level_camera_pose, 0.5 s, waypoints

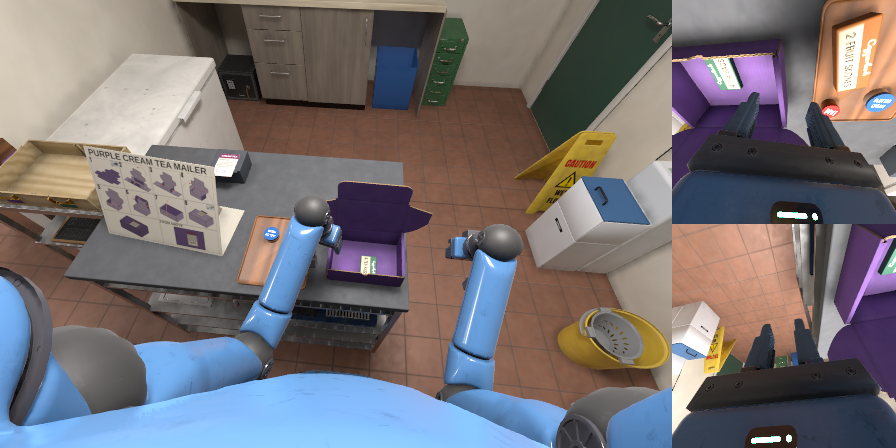R 330 686 355, 4 93 38, -99 0 11, 30. L -28 710 396, 10 98 18, -93 3 37, 66. Base. Camera 837, 0 83 55, 100 0 0
R582672339504593538401500511030 L493677349510598518407503537066 B500500500

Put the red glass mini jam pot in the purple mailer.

R583672339 L471688375526595517445500583066
